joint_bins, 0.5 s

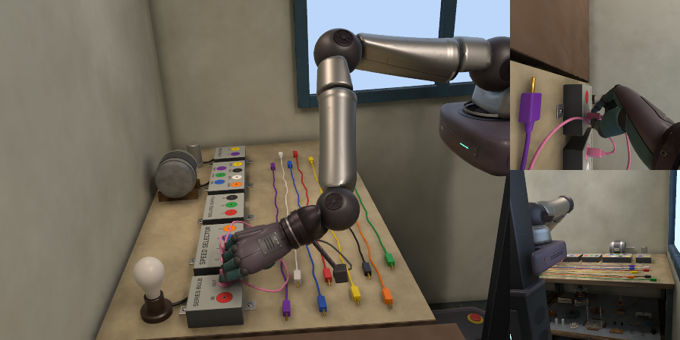R joints -1 81 49 86 24 -64 -108, 663 268 59, 62 -43 -66, 70 68 21, 0, tips 9 41 122, 16 62 126, 7 45 63, -10 42 56, -22 42 51. Torso joints 716. Base. Camera 600 985 580, 0 -92 -40, -100 3 -8

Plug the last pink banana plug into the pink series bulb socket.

127 124 130 126 133 130 124 1 128 127 130 128 130 130 128 128 128 128 128 128 128 128 128 128 128 128 128
